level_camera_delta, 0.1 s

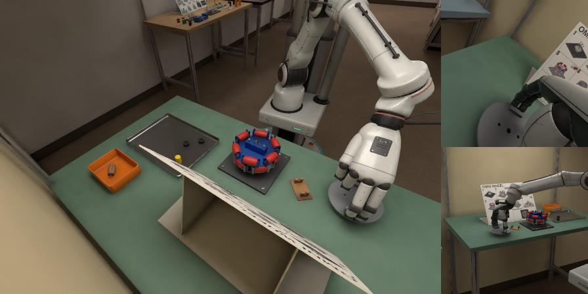R 345 514 311, -1 100 -1, -54 -1 -84, 102, tips 21 5 177, 34 128 178, 9 128 178, -14 58 81, -31 59 74. Camera 555, -4 71 71, 100 5 0

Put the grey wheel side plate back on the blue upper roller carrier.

R500492500500500500485t502533498i499484500m499483499r500502498l500501498
